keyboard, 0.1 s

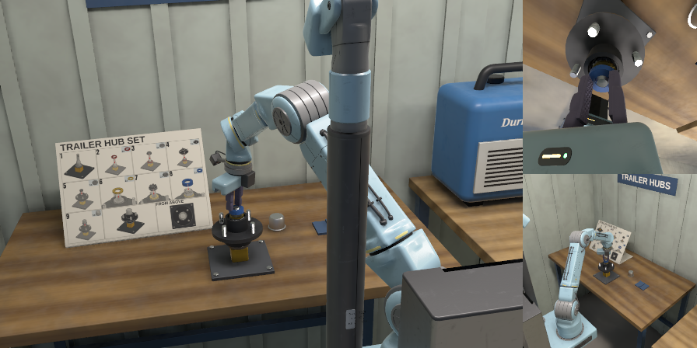R -88 621 1288, -10 99 7, 59 0 81, 23. Base. Camera 791, -2 39 92, 100 4 0

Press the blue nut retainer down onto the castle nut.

> r3
